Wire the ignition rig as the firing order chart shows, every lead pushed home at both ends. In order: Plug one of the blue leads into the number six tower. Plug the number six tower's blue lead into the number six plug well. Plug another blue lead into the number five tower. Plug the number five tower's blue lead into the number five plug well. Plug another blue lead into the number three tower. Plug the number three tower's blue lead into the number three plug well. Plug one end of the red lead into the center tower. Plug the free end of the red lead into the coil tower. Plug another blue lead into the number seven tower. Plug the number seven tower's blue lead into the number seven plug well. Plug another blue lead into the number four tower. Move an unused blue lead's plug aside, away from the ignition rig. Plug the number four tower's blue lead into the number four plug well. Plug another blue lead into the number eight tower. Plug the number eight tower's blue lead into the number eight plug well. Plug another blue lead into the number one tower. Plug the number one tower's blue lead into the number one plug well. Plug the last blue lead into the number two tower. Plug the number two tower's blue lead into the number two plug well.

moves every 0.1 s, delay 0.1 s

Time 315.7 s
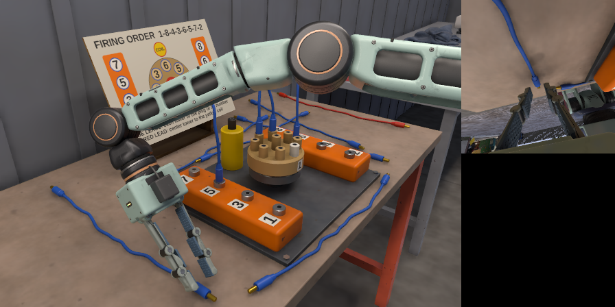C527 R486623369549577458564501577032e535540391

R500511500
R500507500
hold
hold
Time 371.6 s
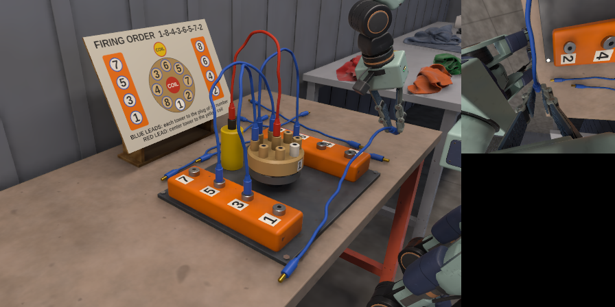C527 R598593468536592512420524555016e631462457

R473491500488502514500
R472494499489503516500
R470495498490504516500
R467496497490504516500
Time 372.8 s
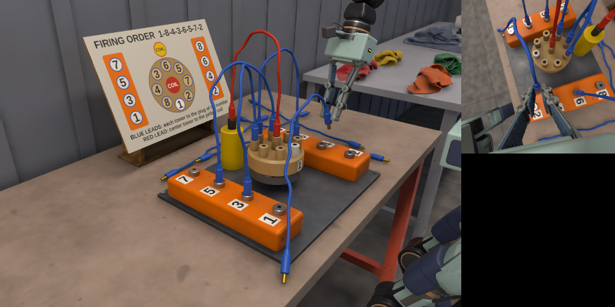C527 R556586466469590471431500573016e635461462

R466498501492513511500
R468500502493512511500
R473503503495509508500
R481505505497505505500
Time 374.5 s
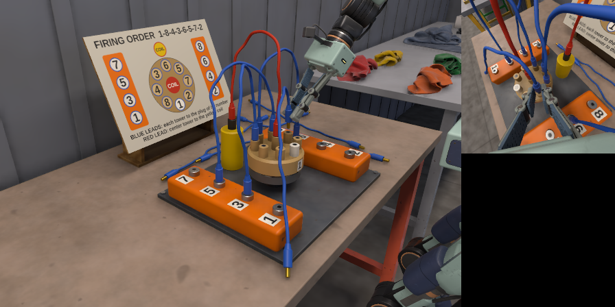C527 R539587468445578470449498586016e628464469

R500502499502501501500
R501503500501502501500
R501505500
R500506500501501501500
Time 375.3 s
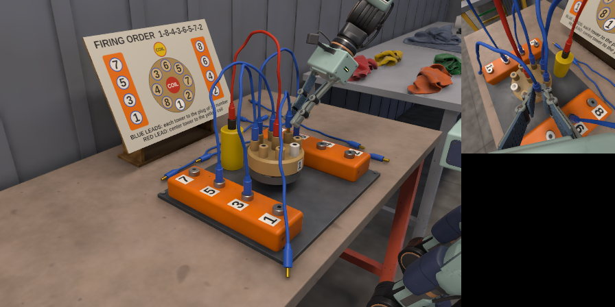C527 R539591467443578474452494587016e627464471

hold
hold
R500506500
R500510500500500499500
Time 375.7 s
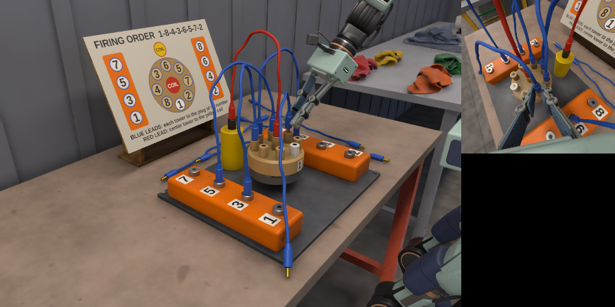C527 R539591467443578474452494587016e626465471

R500513500501500498500
R501513500
R501516500502500497500
R501519500
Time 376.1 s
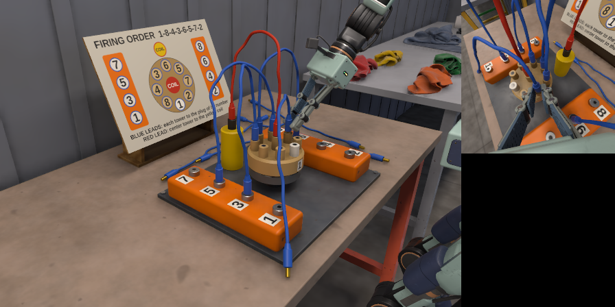C527 R539594467443578474452493587016e624466473

R501516499
R500514499
R500509500
R500503500501500497500
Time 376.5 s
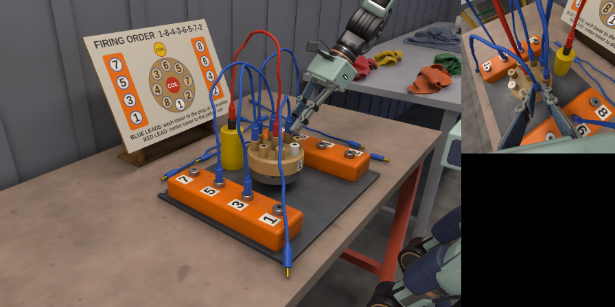C527 R539595467443578474451494587016e624466473

R500498500500500499500
R500494500
R500493500499500501500
hold
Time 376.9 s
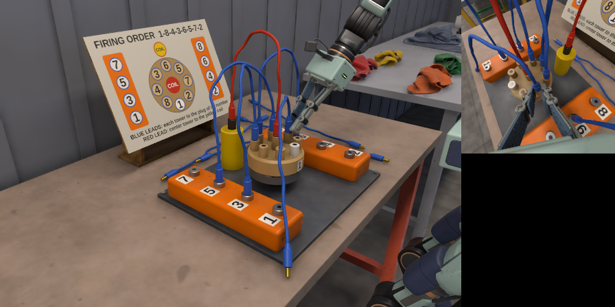C527 R539595467445579474451494587016e625466473

hold
hold
R500497500500500502510
R500500500500500502507
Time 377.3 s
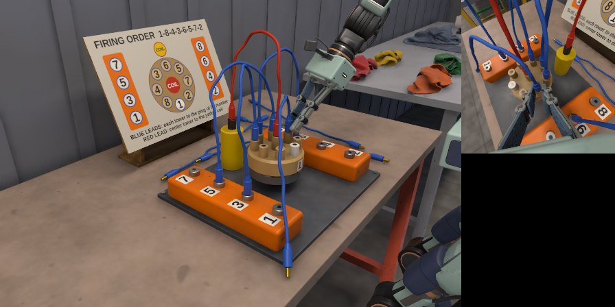C527 R539594467445579474451494587016e625466473

hold
R502501501
R502493501
R501485500
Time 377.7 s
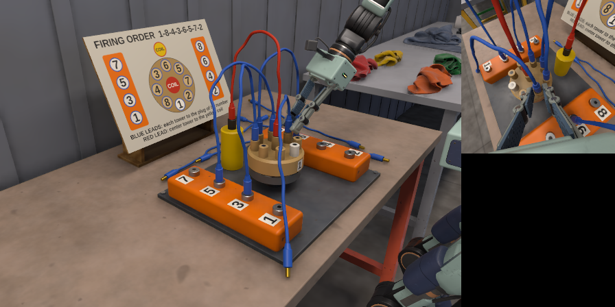C527 R539594467443578474451494587023e626465472

R500482500
R500485500
R500491500
R500497500
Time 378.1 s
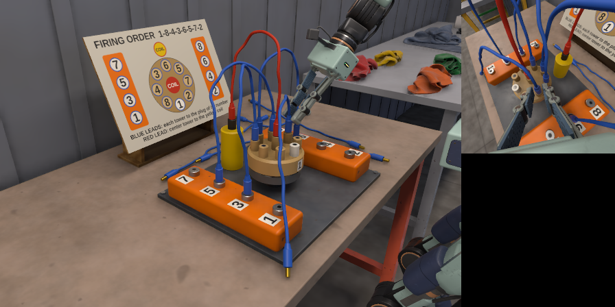C527 R539587467443578474452494587023e630463468

hold
R500500500500500500477
hold
hold
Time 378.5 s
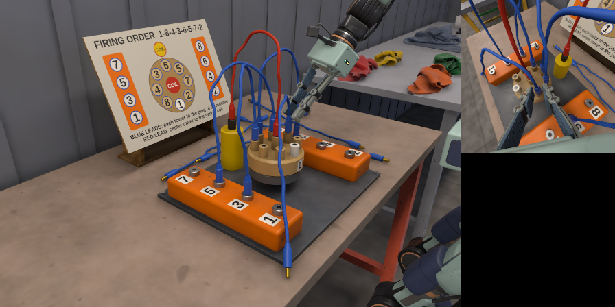C527 R539586467443578474452494587016e630463467

hold
R500501500
R501505500
R501510500
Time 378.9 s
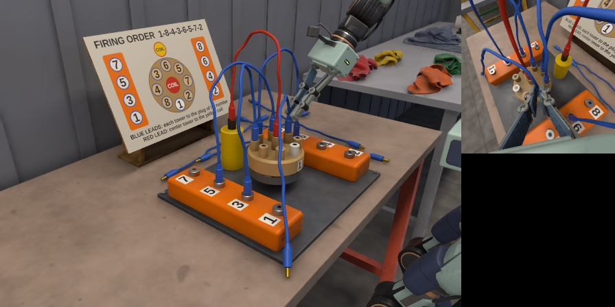C527 R539586467443578474452494587008e630463468

R502514500
R502517500
R502517500
R501516500
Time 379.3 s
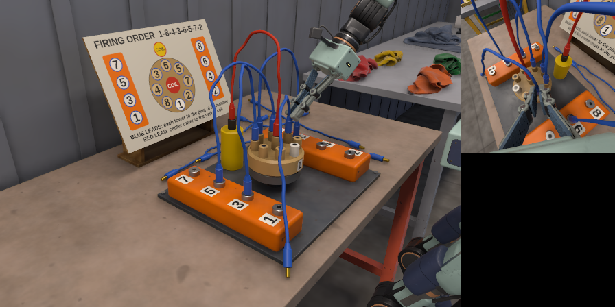C527 R539587467441576473452493587008e629463469

R501512500
R500507500
R499502500
R499498500
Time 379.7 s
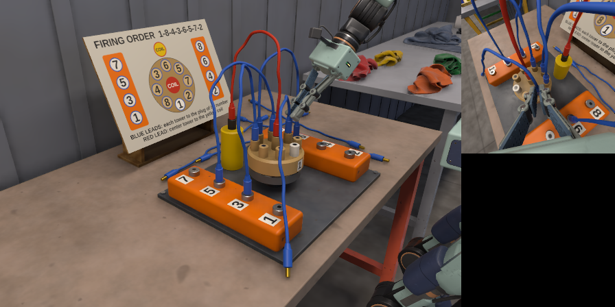C527 R539587467442577473451493587008e630463468

R499497500
R499497500
hold
hold
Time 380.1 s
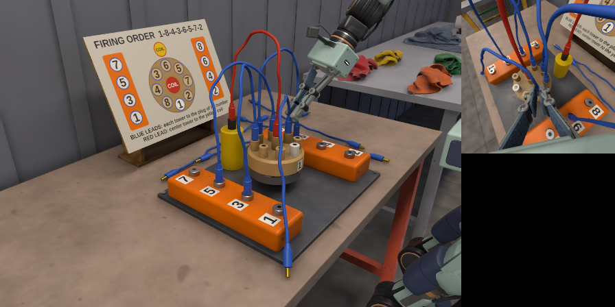C527 R539587467444579474451494587008e630463468

R500497500500500501518
hold
hold
hold
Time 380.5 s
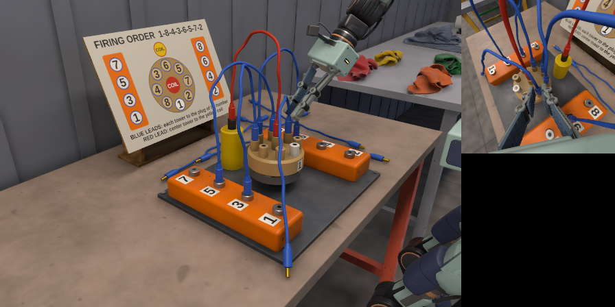C527 R539586467443578474451493587026e631463467

R500501500
hold
R503495501500501499500
R508485502500501497500
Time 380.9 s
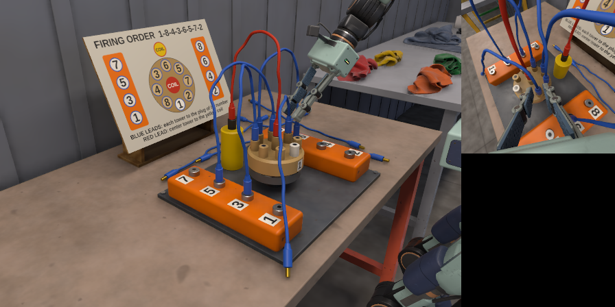C527 R539586467443578474452494587026e630463467

R512480501500503494500
R514484500501507489500
R513492499501510485500
R509499498500511484500
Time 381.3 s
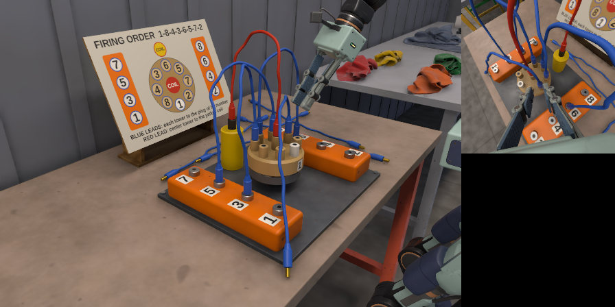C527 R544579468451585479458498591026e638460460

R507504497499511484506
R505507495499512485500
R504507489499514486500
R503506483498515488500
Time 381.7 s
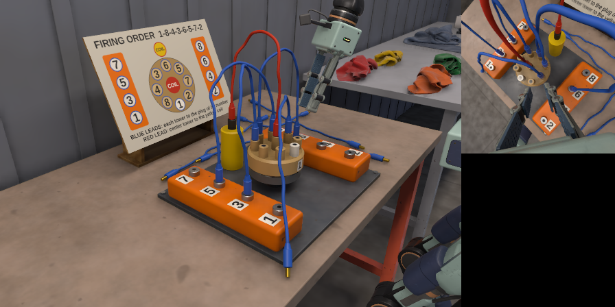C527 R547580465469594485474507596032e636460458

R502504478498516490500
R500503474498517491500
R498502470499517492500
R497502467499517494500
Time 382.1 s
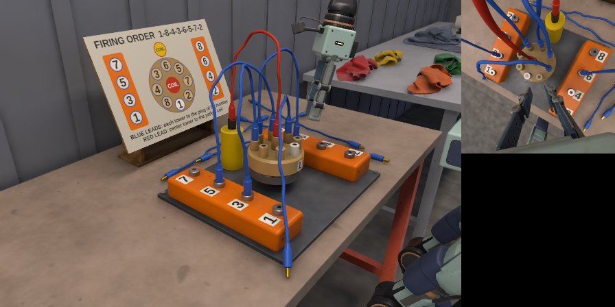C527 R548582455480597489500512599032e632461457

R497501464499518495500
R495499462500519496500
R494499459500519496500
R494499458500519497500
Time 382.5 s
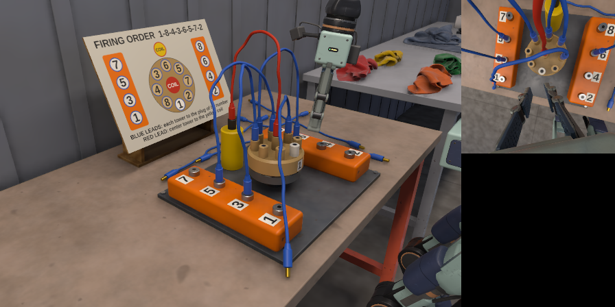C527 R546582437485599494530511595032e627462452

R494499457500519497500
R494499456501519497500
R492501457501519498500
R492502458499519498500
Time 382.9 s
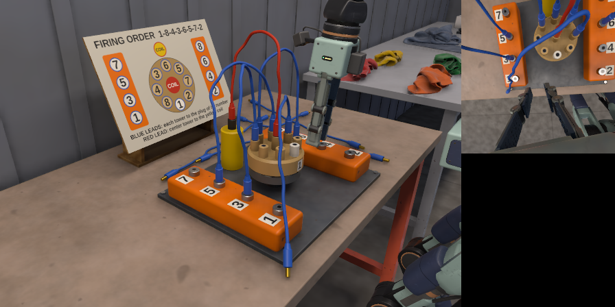C527 R544582420488599498553508584032e622464447

R492504460498519498500
R492507461498519498500
R491510462498518498500
R491512465497518498500
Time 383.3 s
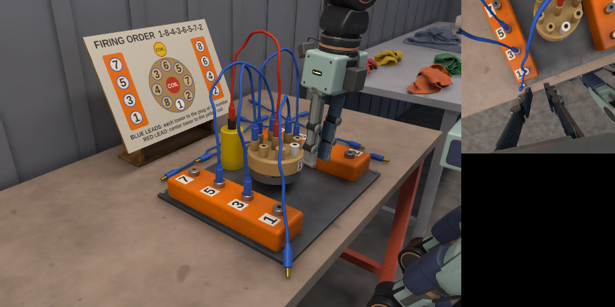C527 R540585400492600500577506563032e611470437

R491516468495518500500
R490522471494518501500
R490528475494518502500
R489533480493518503500
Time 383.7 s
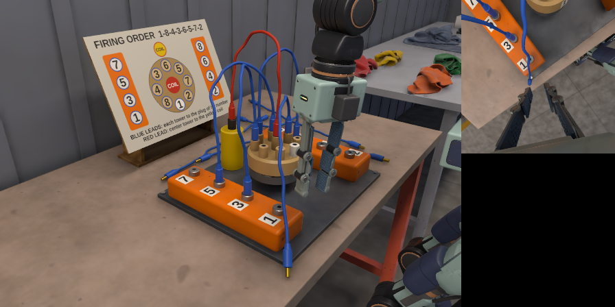C527 R536594387492599494591510539032e603476430

R489537484493516504500
R488539488493515504500
R489536492495512504500
R491527498497507503500
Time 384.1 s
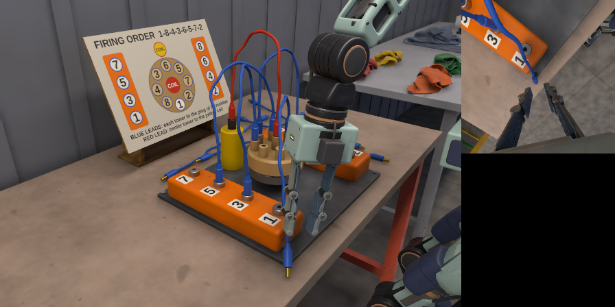C527 R531610382485598488597517517032e597483425

R495515501
R498506501
hold
hold
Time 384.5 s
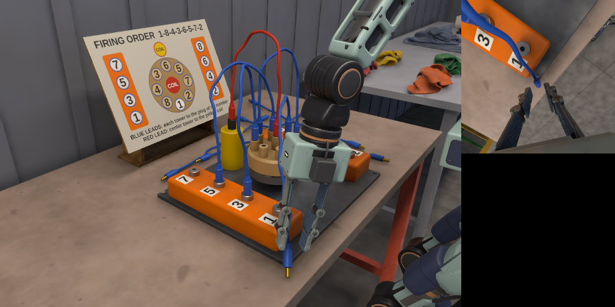C527 R529614382483598487597518514032e595485424

hold
R499506501500501500500
R498512501499501500500
R497515500
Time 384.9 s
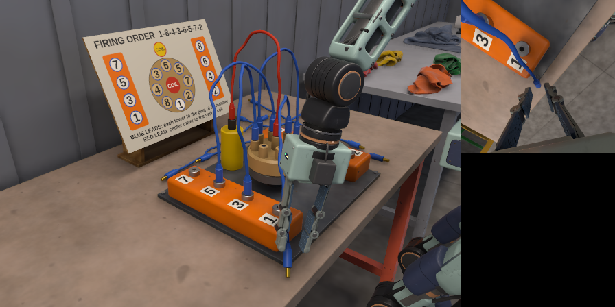C527 R529617382483598487597518513032e593486423

R497514500
R498513500500501500500
R498511500
R499506500
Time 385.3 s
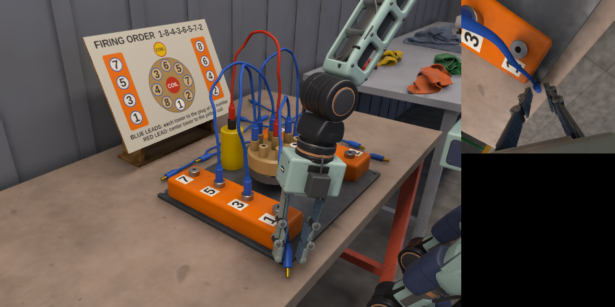C527 R528622382483598487598518513032e590490422

hold
hold
R500500500500500500468
hold
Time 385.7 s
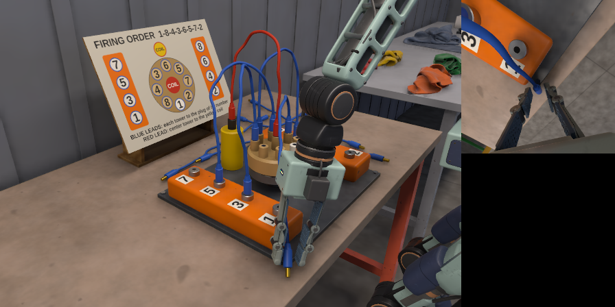C527 R528623382483598487597518513030e590490422

hold
hold
hold
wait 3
R499488498
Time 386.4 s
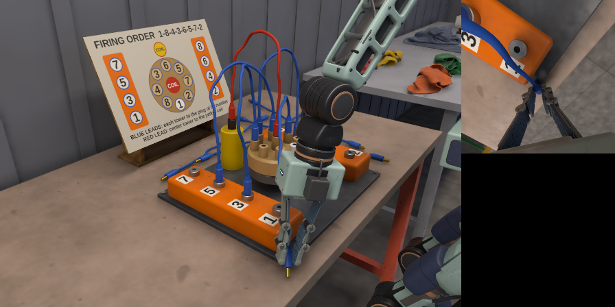C527 R528623382483598487597518513016e590490422

R498474496501499499500
R496459497502498499500
R494451500503497499500
R491446503505497499500
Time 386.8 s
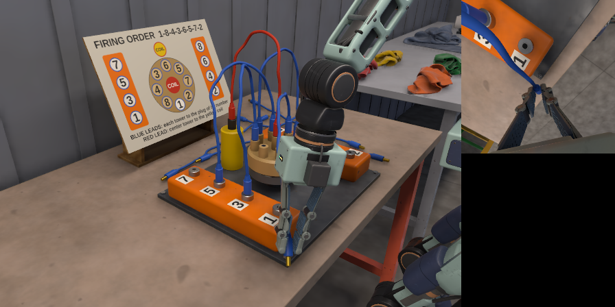C527 R527610381484598488597517515016e596484424

R490446506506496499500
R489446508506496499500
R489446510506496499500
R488447512507495500500
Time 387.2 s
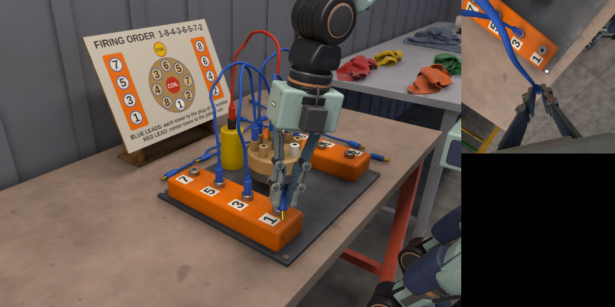C527 R522586384486599495596515522016e602479426

R487449513508495500500
R483451516509495500500
R478453520510494500500
R473461524510493501500
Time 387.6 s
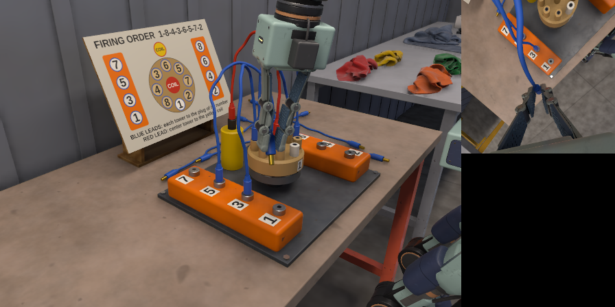C527 R516563390486599506594512531016e601479426

R467468528510493502500
R462478532511493503500
R458489534511493504500
R456500535511493505500
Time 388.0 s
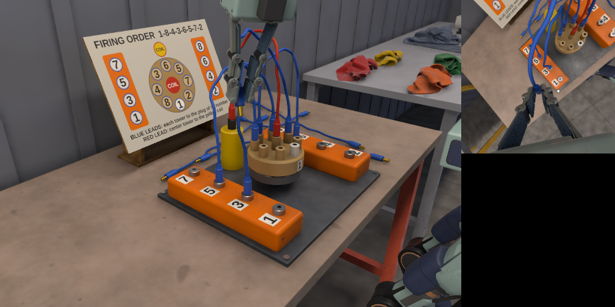C527 R504551400482597517591509541016e596484425

R456507536511494505500
R458514536510496505500
R461521535510498505500
R467530533510501505500
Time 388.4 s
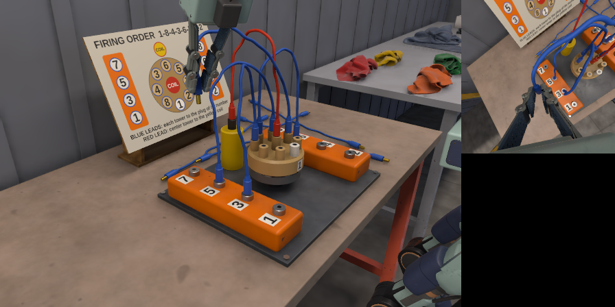C527 R485553416474592530587508550016e585494425

R474538530511505504500
R485545524510510503500
R495551519509514501500
R503552516507514500500
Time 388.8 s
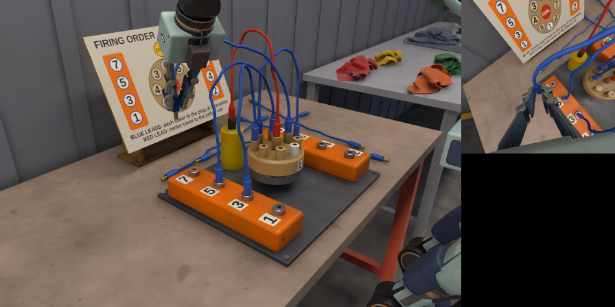C527 R474569429473585545590505543016e576509423

R507552516506513499500
R510549517505511499500
R511544518503508500500
R511532515502505500500
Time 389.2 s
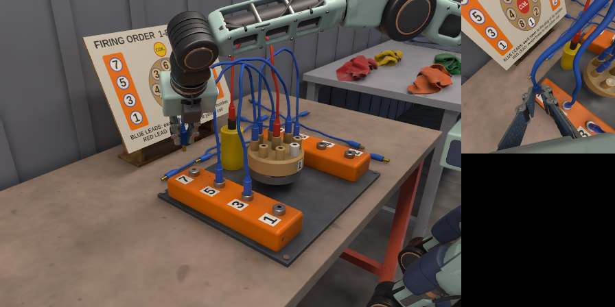C527 R476592436484580558597501525016e571525420

R509519510
R505510505
hold
hold
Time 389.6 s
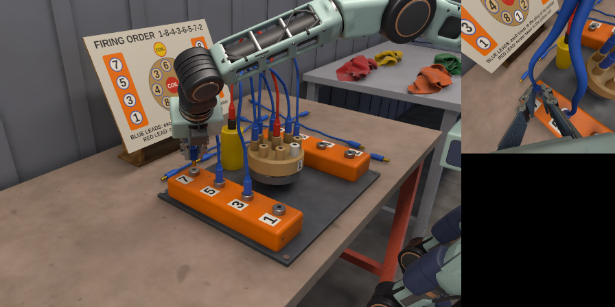C527 R480602441487579560598500521016e571524420

hold
R499502499
R499505499
R499506499501500501500
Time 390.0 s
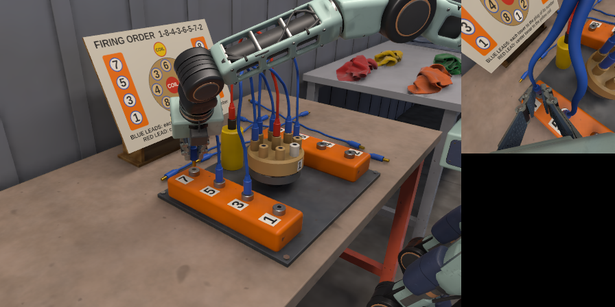C527 R479602440487579560598500521016e571525420

R500506500
R500506500
R500505500
R500505500
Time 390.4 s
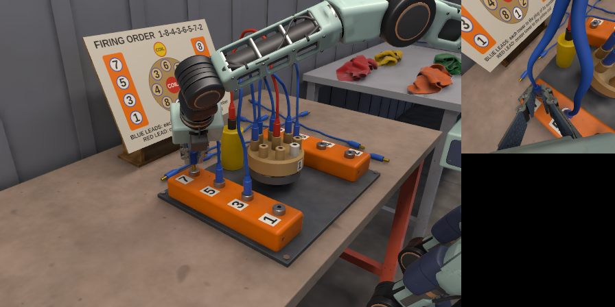C527 R479604440486578561598501521016e571526419

hold
hold
hold
R500506500
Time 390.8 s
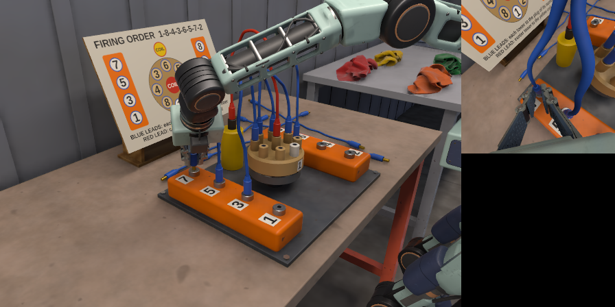C527 R479605440486578561598501521016e571526419

R500510500499500499500
R500514500498500499500
R500515501
R501518501497499499500
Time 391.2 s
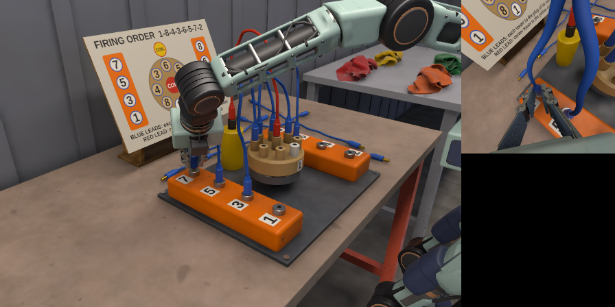C527 R479607440486579560598501521016e570528419

R501520501
R501517501
hold
R500512500
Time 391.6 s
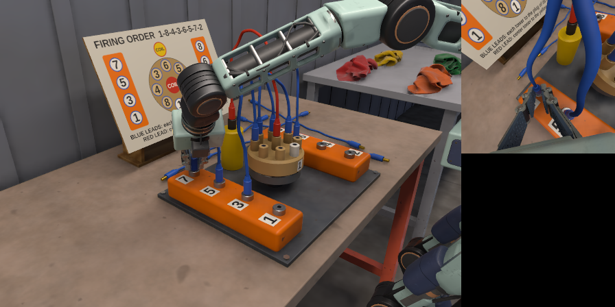C527 R480608440485579559598502521016e570527420

R500507500499500499500
R500502500500500499500
R499498500
R499497500500500500500
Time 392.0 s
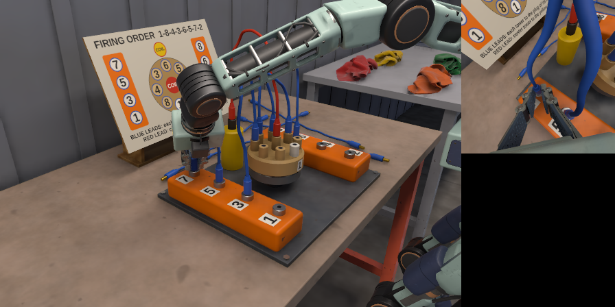C527 R479608440486579560598501521016e570527419

hold
hold
R499496500501500500510
hold
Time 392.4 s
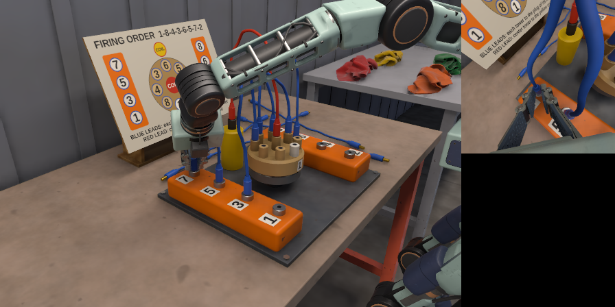C527 R479608440486579560598501521016e570527419

hold
hold
R501497495
R500487487
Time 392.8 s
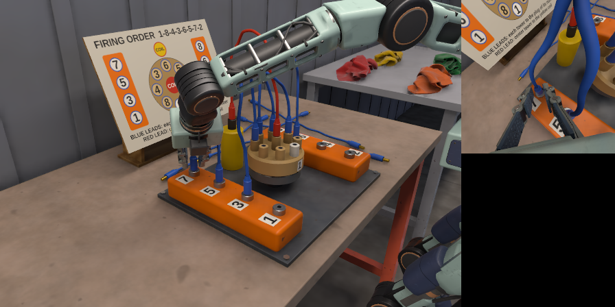C527 R479607440486579560598501521026e570527419

R499474480499499501500
R497462477498497501500
R495453478498496501506
R494450482497495500500
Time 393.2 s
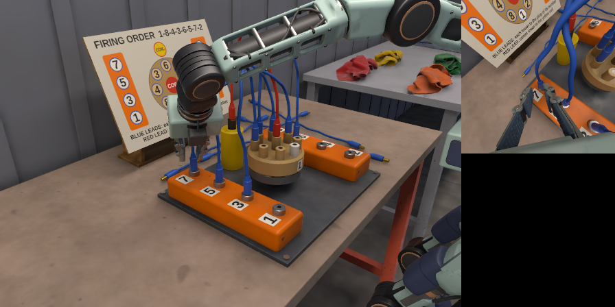C527 R478593432484580558597502524026e573523417

R494448486497494501500
R494447490497493501500
R494446492496492501500
R494445496495492501500
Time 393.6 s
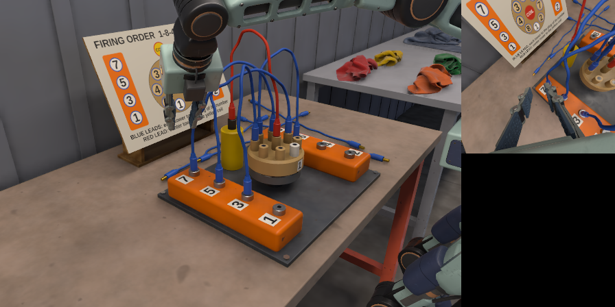C527 R476570426477582553594505534032e575515419

R502447501492492500500
R513449505489492498500
R526456509486492496500
R535466512484493494500
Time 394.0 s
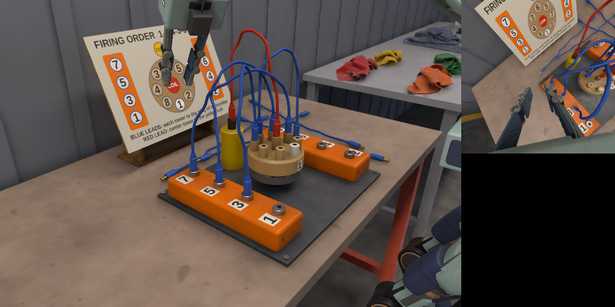C527 R479548427472588538589509544032e583496427

R542475514483494493500
R547482516483495492500
R550489517484496490500
R551493518483497489500
